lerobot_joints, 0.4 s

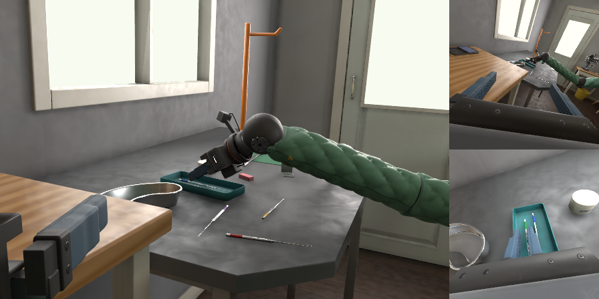R joints 35 39 -22 90 -159 61 30, 984 -478 39, 81 -14 -58, -16 -99 0, 15. L joints 31 -3 20 107 75 -99 137, 797 209 206, 35 -93 -8, -93 -35 5, 110. Torso joints 603. Camera 582 380 305, 35 -91 -21, -93 -37 4
{"right_j1.pos": 35.0, "right_j2.pos": 38.8, "right_j3.pos": -21.8, "right_j4.pos": 90.2, "right_j5.pos": -158.8, "right_j6.pos": 60.6, "right_j7.pos": 29.8, "right_grip.pos": 14, "left_j1.pos": 30.8, "left_j2.pos": -2.8, "left_j3.pos": 20.5, "left_j4.pos": 107.4, "left_j5.pos": 75.2, "left_j6.pos": -99.2, "left_j7.pos": 136.8, "left_grip.pos": 100, "t1.pos": 602.9}

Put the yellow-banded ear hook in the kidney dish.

{"right_j1.pos": 33.5, "right_j2.pos": 45.7, "right_j3.pos": -22.7, "right_j4.pos": 94.0, "right_j5.pos": -140.3, "right_j6.pos": 56.1, "right_j7.pos": 14.9, "right_grip.pos": 14, "left_j1.pos": 30.8, "left_j2.pos": -2.8, "left_j3.pos": 20.5, "left_j4.pos": 107.4, "left_j5.pos": 75.2, "left_j6.pos": -99.2, "left_j7.pos": 136.8, "left_grip.pos": 100, "t1.pos": 602.9}
